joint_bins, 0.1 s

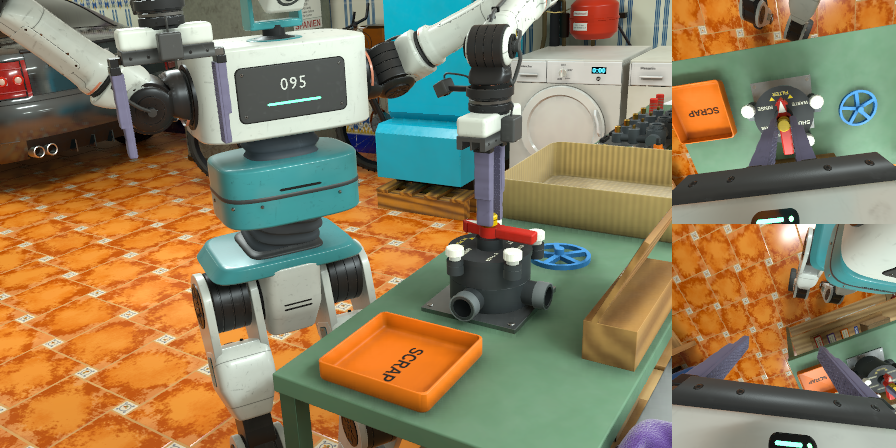R joints -9 132 45 121 -39 91 -128, 290 -234 308, 0 0 -100, 0 100 0, 128. L joints 127 39 -124 104 115 -76 83, 449 199 150, 0 0 -100, -50 87 0, 23. Torso joints 359. Camera 1325 -416 528, -87 35 -34, 40 91 -7

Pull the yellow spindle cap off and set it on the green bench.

127 128 128 128 128 127 128 255 131 127 128 127 131 126 127 0 129
